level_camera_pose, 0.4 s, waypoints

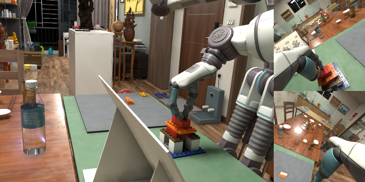R -94 -116 1280, 0 100 0, -98 0 -18, 119, tips 21 -14 152, 30 130 154, 6 130 155. L 158 272 809, -1 100 1, 93 0 38, 3, tips 21 -47 153, 33 -68 155, 9 -72 155. Camera 398, 1 25 97, 100 -5 0
R477471570500600500402500482119t500500500i500500500m500500500 L540568452499600501593500538003t500500500i500500500m500500500

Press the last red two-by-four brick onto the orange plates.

L540569452499600500592501539000t502487496i499506498m500506497
